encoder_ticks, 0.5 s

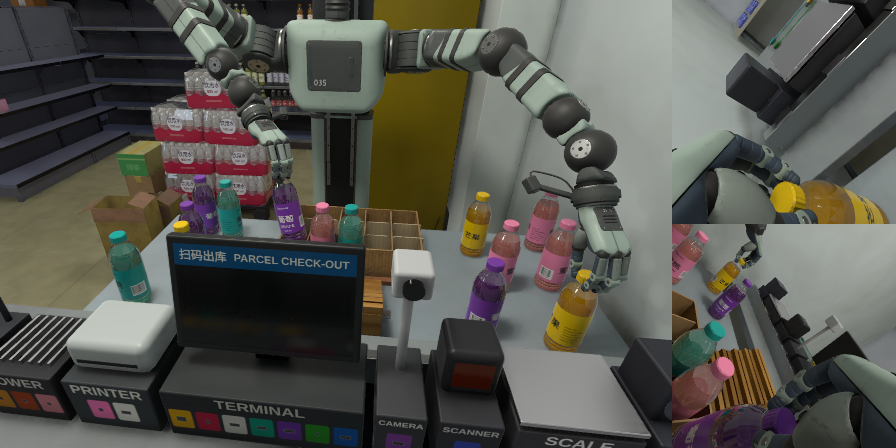R joints 131 33 31 129 3 27 -57, 469 -68 166, 22 17 -96, 73 62 27, 19, tips 12 24 104, 18 54 105, 3 57 106, -10 49 102. L joints 102 33 17 42 8 -24 -32, 675 466 97, 0 0 -100, -98 -17 0, 22, tips 13 -22 104, 17 -54 105, 3 -57 105, -11 -52 102. Torso joints 622. Base. Camera 1199 130 468, -86 -10 -49, -12 99 0
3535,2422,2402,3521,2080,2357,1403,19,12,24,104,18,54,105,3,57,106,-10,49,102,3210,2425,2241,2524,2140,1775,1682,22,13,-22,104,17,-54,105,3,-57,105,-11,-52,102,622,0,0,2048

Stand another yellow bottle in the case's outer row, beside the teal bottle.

3526,2418,2403,3519,2074,2365,1399,4,14,39,100,17,44,102,3,50,103,-10,49,102,3211,2425,2241,2526,2140,1774,1682,5,14,-34,101,17,-48,103,3,-54,104,-11,-51,102,622,0,0,2048
